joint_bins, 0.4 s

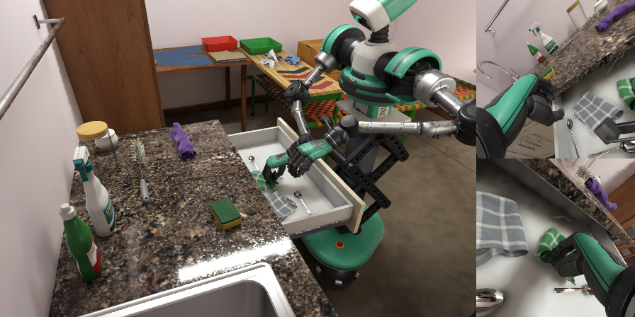R joints 53 -2 -85 72 3 -87 97, 492 94 19, 15 -5 -99, 94 -32 16, 0, tips 15 49 120, 23 60 127, 4 57 126, -13 49 122, -28 51 109. L joints 75 83 -90 130 19 -49 77, 489 275 198, 34 0 -94, -94 -1 -34, 28, tips 15 -25 124, 21 -69 125, 4 -68 125, -12 -69 122, -28 -71 109. Torso joints 293. Base. Camera 941 994 826, -26 -78 -57, -95 32 -1

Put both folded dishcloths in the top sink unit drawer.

128 127 132 126 134 129 123 0 124 95 142 129 153 135 127 147 132 128 142 129 127 142 129 128 128 128 128 128 128 128 76 128 128 128 128 128 128 128 128 128 128 128 128 128 128 128 128 128 128 128
